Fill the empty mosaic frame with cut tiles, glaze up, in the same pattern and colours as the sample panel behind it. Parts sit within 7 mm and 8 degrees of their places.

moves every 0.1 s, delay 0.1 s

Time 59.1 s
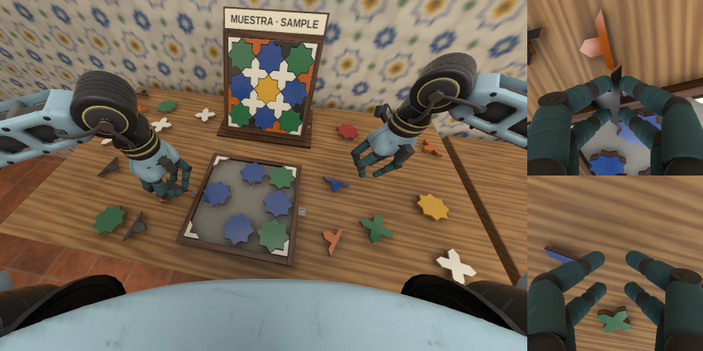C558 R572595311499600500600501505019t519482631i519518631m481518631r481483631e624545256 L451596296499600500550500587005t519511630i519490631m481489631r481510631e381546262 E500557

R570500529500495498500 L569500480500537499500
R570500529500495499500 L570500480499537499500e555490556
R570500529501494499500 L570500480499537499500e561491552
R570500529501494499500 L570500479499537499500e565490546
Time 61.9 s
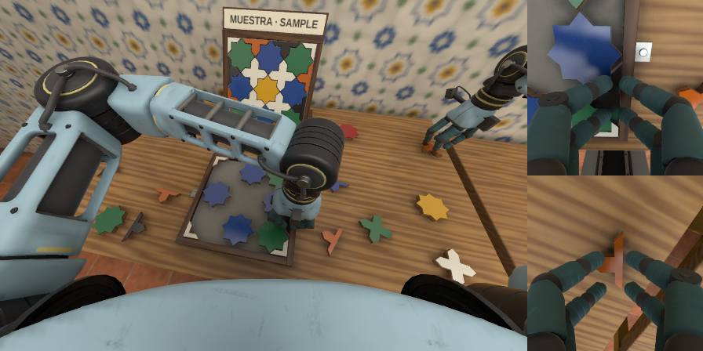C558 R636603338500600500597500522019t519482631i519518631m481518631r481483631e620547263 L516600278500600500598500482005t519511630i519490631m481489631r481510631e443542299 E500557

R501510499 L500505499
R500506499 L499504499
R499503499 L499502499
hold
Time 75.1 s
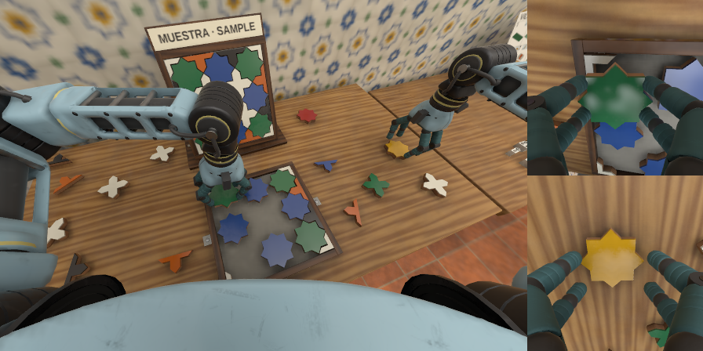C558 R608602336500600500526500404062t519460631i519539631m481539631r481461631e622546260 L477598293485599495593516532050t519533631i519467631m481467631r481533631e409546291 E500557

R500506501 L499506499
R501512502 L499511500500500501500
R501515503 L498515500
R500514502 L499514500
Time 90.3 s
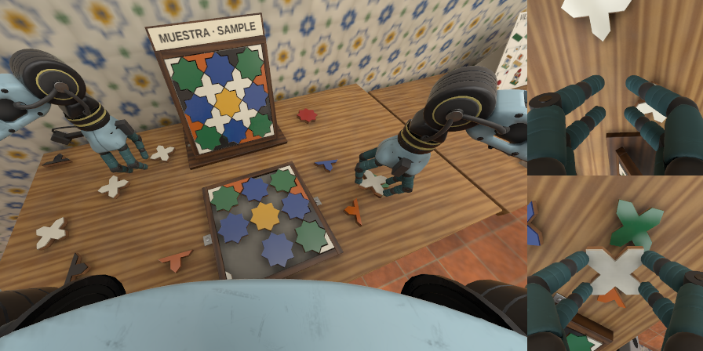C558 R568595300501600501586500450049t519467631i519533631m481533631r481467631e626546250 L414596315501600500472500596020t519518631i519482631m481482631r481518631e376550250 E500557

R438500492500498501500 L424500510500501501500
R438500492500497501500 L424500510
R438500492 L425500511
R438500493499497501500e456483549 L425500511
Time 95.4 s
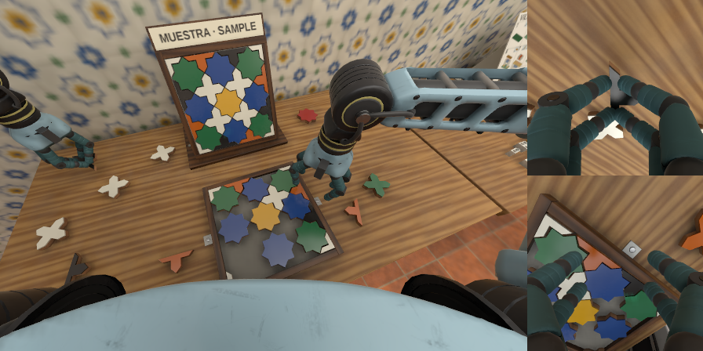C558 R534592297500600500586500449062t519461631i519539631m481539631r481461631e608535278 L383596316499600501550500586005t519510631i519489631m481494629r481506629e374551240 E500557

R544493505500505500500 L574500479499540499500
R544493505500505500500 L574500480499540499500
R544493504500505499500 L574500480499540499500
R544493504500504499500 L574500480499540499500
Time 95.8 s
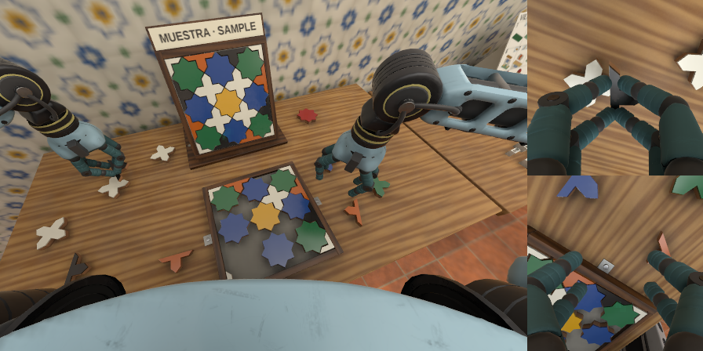C558 R547590298499600500583501444062t519461631i519539631m481539631r481461631e618539267 L406596310499600501582501557005t519510631i519489631m481494629r481506629e374551241 E500557

R543494504500504499500 L574500480499540499500e508495530
R543494504500504499500 L574500482499540499500e510492538
R543494504500505499500 L574499485499540499500
R543493505500505499500 L574499490499540499500
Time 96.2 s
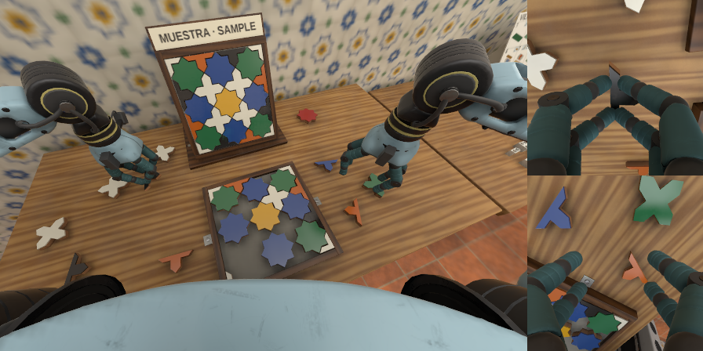C558 R561588300499600500580500441062t519461631i519539631m481539631r481461631e624543256 L429596304499600501599501516005t519510631i519489631m481494629r481506629e376550250 E500557

R544493505500505499500 L575500497499540499500
R544493504500505499500 L575500503500540499500
R543493504500504500500 L575500508500540499500
R543493504500504500500 L575500510500540498500
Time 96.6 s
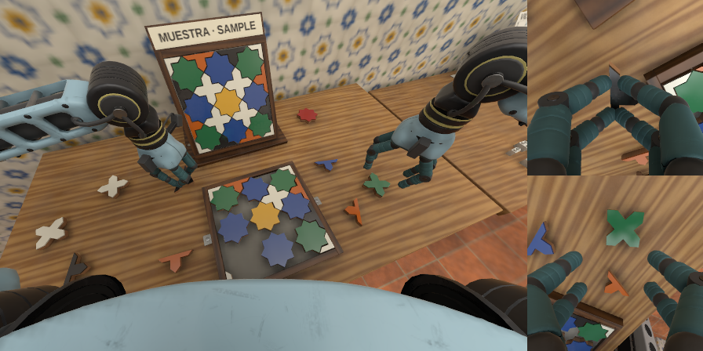C558 R575585302500600500577500436062t519461631i519539631m481539631r481461631e627546247 L453595303499600500596501473005t519510631i519489631m481494629r481506629e385547269 E500557

R542493504500504499500 L575500511500540498500
R540494504500505499500 L575500511500540498500e564494548
R537494503 L574500512500540499500e567496542
R530495502501503499500 L570501511500538499500e565497534
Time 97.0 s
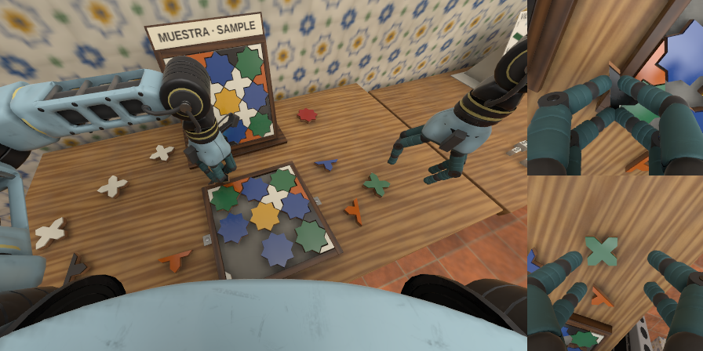C558 R589583303500600500574500433062t519461631i519539631m481539631r481461631e628548241 L476595306499600500575501434005t519510631i519489631m481494629r481506629e402545287 E500557

R523496501501503499500 L564503510500535499500
R513497501 L551507507500529499500
R506498500500501500500 L538510505500522499500
L523509502501514499500
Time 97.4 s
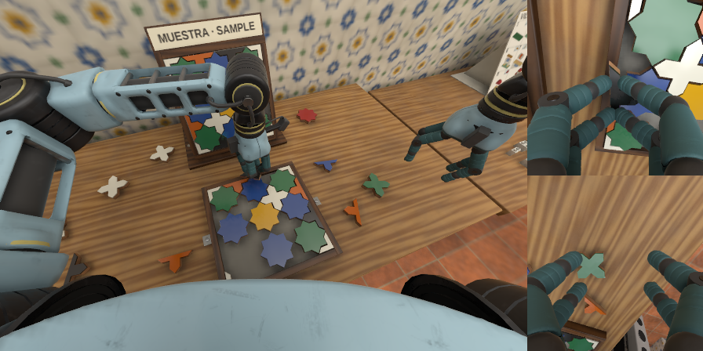C558 R597582304500600500572500430062t519461631i519539631m481539631r481461631e628550238 L496596310499600500544500410005t519510631i519489631m481494629r481506629e422545297 E500557

hold
hold
hold
L499500499500500499500
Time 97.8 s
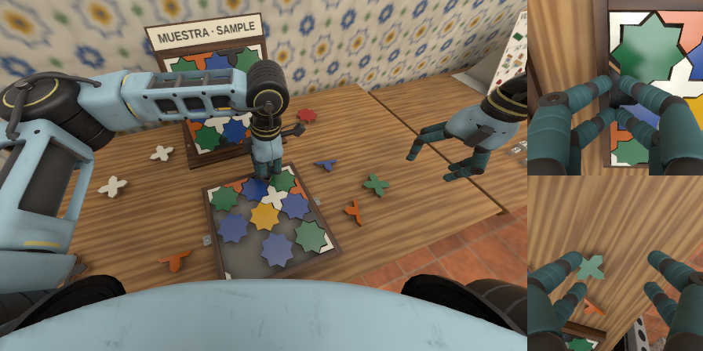C558 R598582304500600500572500430062t519461631i519539631m481539631r481461631e628550238 L502599311499600500533500406005t519510631i519489631m481494629r481506629e427546298 E500557

hold
hold
L499499499
hold
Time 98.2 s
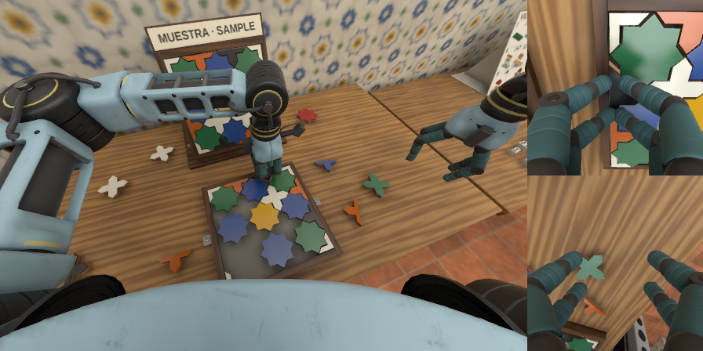C558 R598582304500600500572500430062t519461631i519539631m481539631r481461631e628550238 L502599311500600500533500406005t519510631i519489631m481494629r481506629e427546298 E500557

R498498499 L498499499
R497498499 L497499499
hold
hold
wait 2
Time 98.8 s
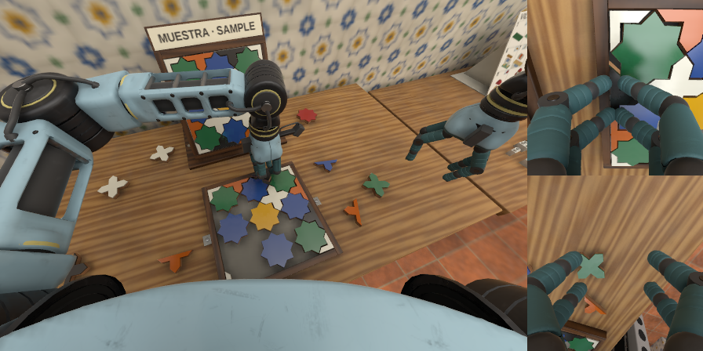C558 R597582304500600500572500430062t519461631i519539631m481539631r481461631e628550238 L502599311500600500533500406005t519510631i519489631m481494629r481506629e426546298 E500557

L500503499
L500507499
L500509499
L500508499
L500506499
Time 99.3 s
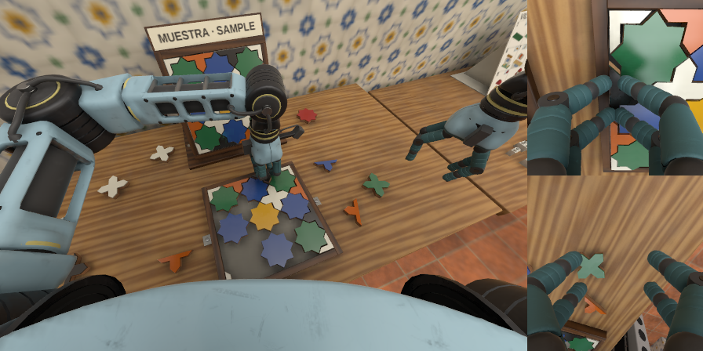C558 R597582304500600500572500430062t519461631i519539631m481539631r481461631e628550238 L502601311500600500533500406005t519510631i519489631m481494629r481506629e427547298 E500557

Lt500494497i500510495m500506497r500494497
L499502499t500498499i500504499m500502499r500498499
Lt500501500i500499500m500499500r500501500
Lt500503500i500497500m500497500r500503500
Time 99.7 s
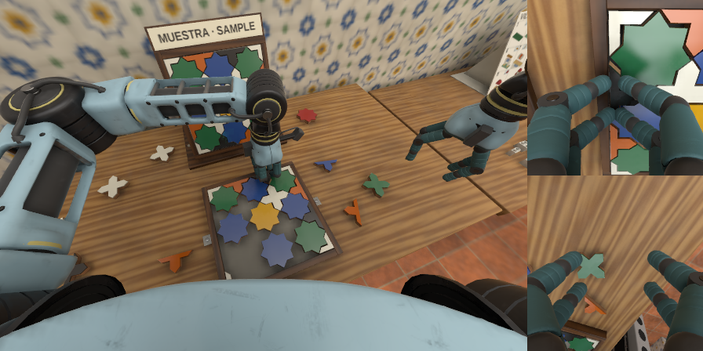C558 R597582304500600500572500430062t519461631i519539631m481539631r481461631e628550238 L502602311500600500533500406006t519511631i519488631m481493629r481507629e427548298 E500557

Lt500505500i500495500m500495500r500505500
Lt500505500m500493501r500506501
Lm500494501r500506501
Lm500495501r500505501
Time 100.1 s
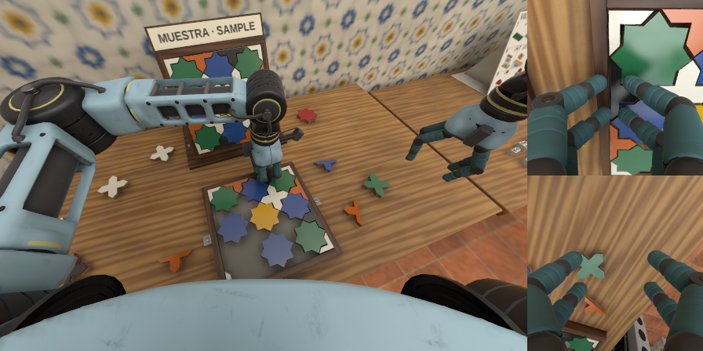C558 R597582304500600500572500430062t519461631i519539631m481539631r481461631e628550238 L502602311500600500533500406016t519516631i519484632m481488630r481512630e427548298 E500557

L499498499r500504501
L499492499
L497485498t500506500i500494500m500493501r500507501
L485482494500496500500t500518500i500483500m500481501r500519501
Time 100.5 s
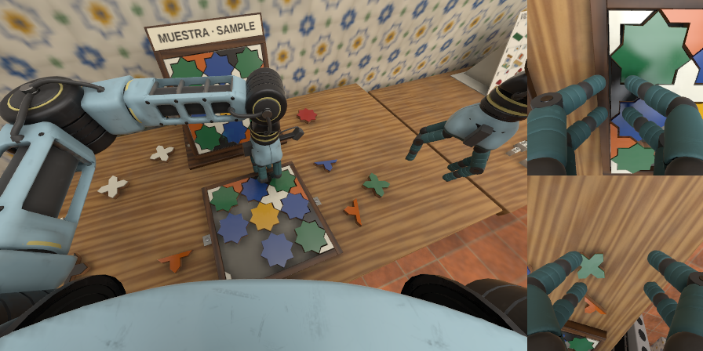C558 R597582304500600500572500430062t519461631i519539631m481539631r481461631e628550238 L502601311500600500533500406018t519517631i519483632m481484631r481516631e427548298 E500557

L469483490500492500500t500521500i500478499m500477500r500522500
L452488486500488500500
L441493483500485500500i500491499
L435497481500483500500t500503500m500496500r500504500
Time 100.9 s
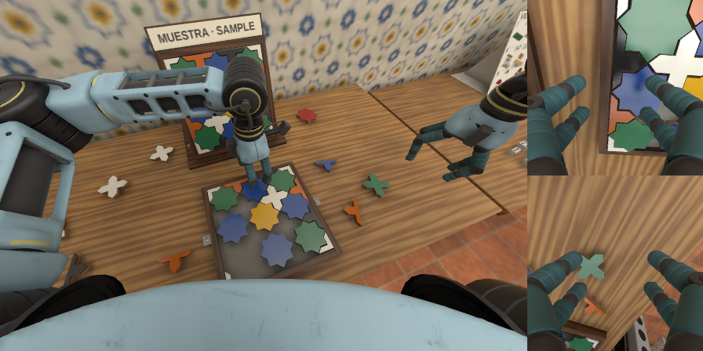C558 R597582304499600500572500430062t519461631i519539631m481539631r481461631e628550238 L492596308500600501541500409059t519538631i519462631m481463631r481537631e419546296 E500557

L432499481499482500500
L431500482499482501500
L430500482499483501500
L430500482499483501500
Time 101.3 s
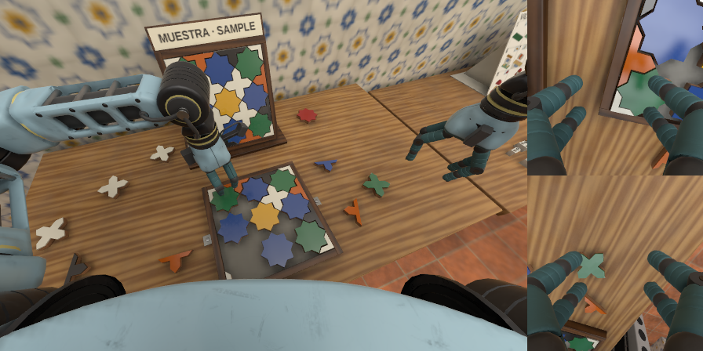C558 R597582304499600500572500430062t519461631i519539631m481539631r481461631e628550238 L471596303501600501558500419062t519540631i519461631m481460631r481539631e399547285 E500557

L430500482499483501500
L431500481499482501500
L431500480500482501500
L431500482500482501500
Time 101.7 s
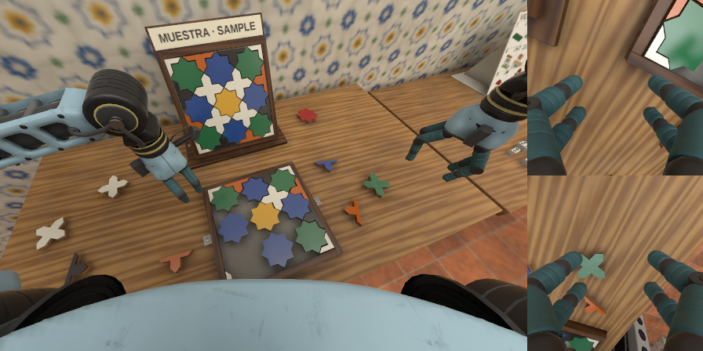C558 R598582304499600500572500430062t519461631i519539631m481539631r481461631e629550238 L449596297501600500572500431063t519540631i519461631m481460631r481539631e383549266 E500557

L433500487500482501500
L443500504499483501500
L456500524499483501500
L471500545499483501500
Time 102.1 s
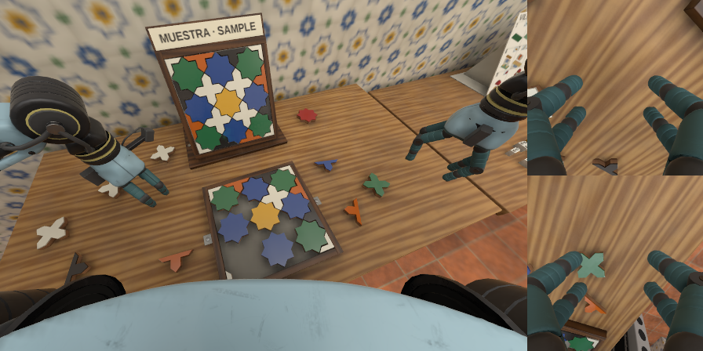C558 R598582305500600500572500430062t519461631i519539631m481539631r481461631e629550239 L430596296501600501584499446063t519540631i519461631m481460631r481539631e375551244 E500557

L483500559500482501500e509497537
L490500566500482501500e514496547
L493501568501483501500e517495549
L494505564501484501500
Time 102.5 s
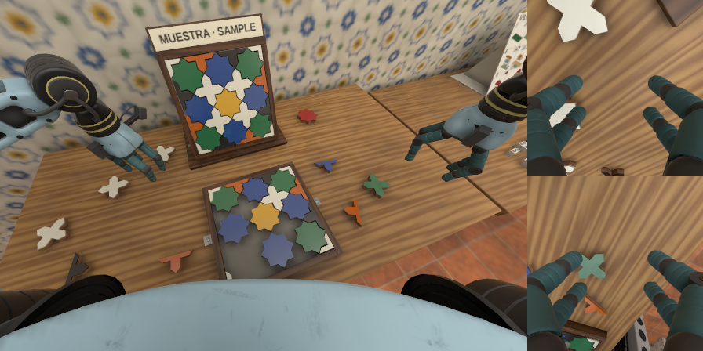C558 R598582304500600500572500430062t519461631i519539631m481539631r481461631e629549238 L424596314501600499593499464063t519540631i519461631m481460631r481539631e377550251 E500557

L494510558501485501500
L496515544502487501500
L497518530502490501500
L498515515
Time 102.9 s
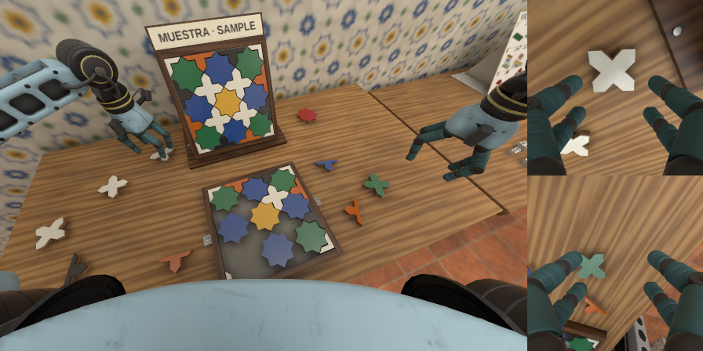C558 R598582304500600500572500430062t519461631i519539631m481539631r481461631e629549238 L422599331500600499598499479063t519540631i519461631m481460631r481539631e382549265 E500557

L499509507
L500503502501499500500
hold
hold
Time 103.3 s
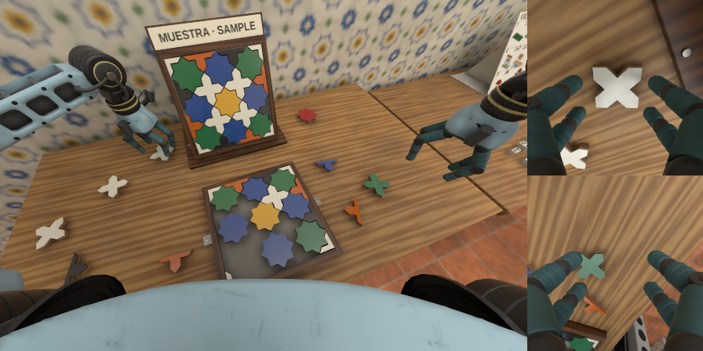C558 R598582304500600500572500430062t519461631i519539631m481539631r481461631e629550238 L422602334500600500598500483063t519540631i519461631m481460631r481539631e384550267 E500557

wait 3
L500500499
hold
hold
L501506499
L501511498
L501514498
L501513498
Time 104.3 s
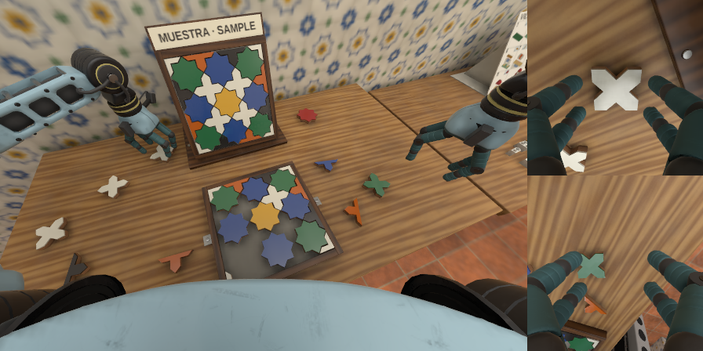C558 R598582304500600500572500430062t519461631i519539631m481539631r481461631e629550238 L422603334500600500598500483063t519540631i519461631m481460631r481539631e384551267 E500557

L500510498
L500507498
L500504499
L500502499
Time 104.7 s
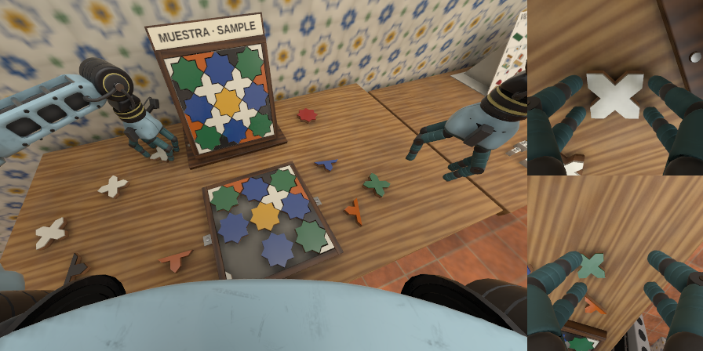C558 R598582304500600500572500430062t519461631i519539631m481539631r481461631e629550238 L422607334500600500598500483063t519540631i519461631m481460631r481539631e384552267 E500557

hold
Lt500495500i500505500m500505500r500495500
hold
Lt500495500i500505500m500505500r500495500
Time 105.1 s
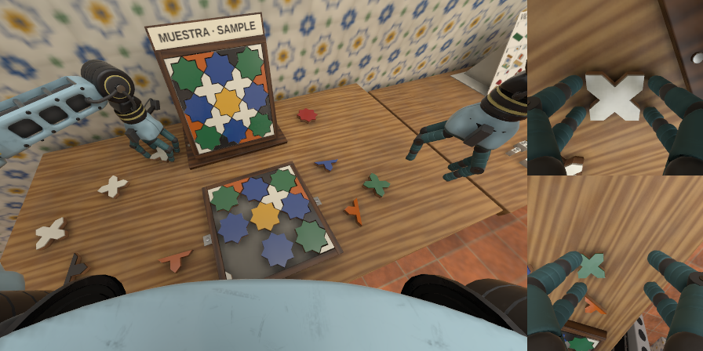C558 R598582304500600500572500430062t519461631i519539631m481539631r481461631e629550238 L422608334500600500598500483061t519539631i519462631m481461631r481538631e384552267 E500557

Lt500495500i500505500m500505500r500495500
Lt500495500i500505500m500505500r500495500
Lt500499500i500502500m500502500r500498500
Lt500496499i500508499m500507499r500493499
Lt500492498i500513498m500513498r500488498
L500498499t500491498i500515497m500515497r500486497
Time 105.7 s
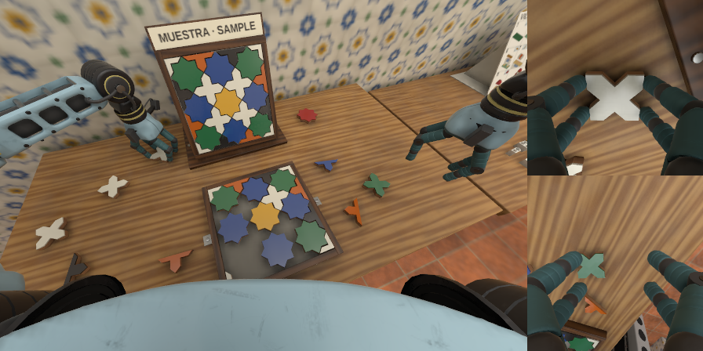C558 R598582304500600500572500430062t519461631i519539631m481539631r481461631e629550238 L422608334500600500598500483052t519534631i519466631m481466631r481534631e384552267 E500557

L500492499i500514498
L500483497500499500500
L503473489500495500500
L506467479500490500500
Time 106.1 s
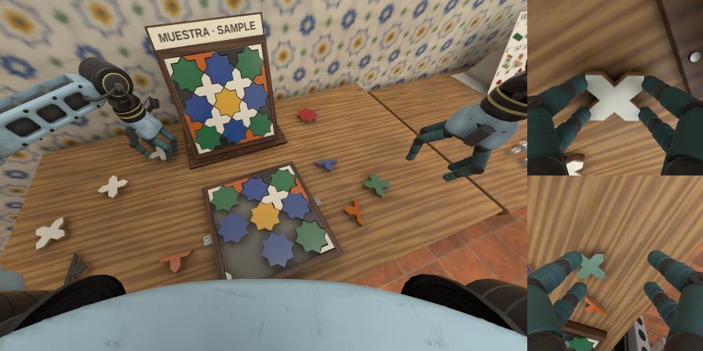C558 R598582304500600500572500430062t519461631i519539631m481539631r481461631e629550238 L422606333500600500599500483050t519533631i519466631m481466631r481533631e384552267 E500557

L511471462500485500500
L515479447500481500500
L519488437500479500500
L521494433499479500500
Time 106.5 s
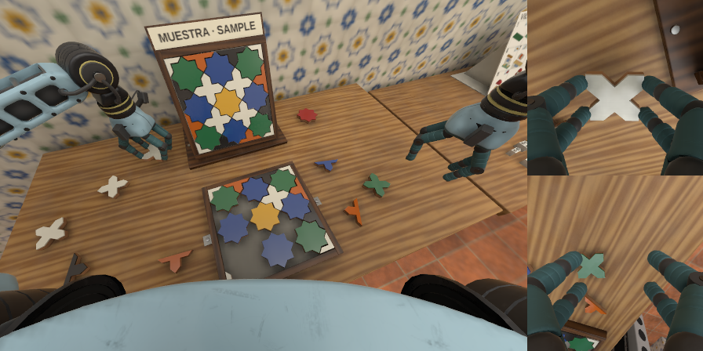C558 R598582304500600500572500430062t519461631i519539631m481539631r481461631e629550238 L425597324500600501600500497050t519533631i519466631m481466631r481533631e381550262 E500557

L527498434499479499500
L534500438499479499500
L546500450499478499500e502496505
L557500462498478500500e511491530
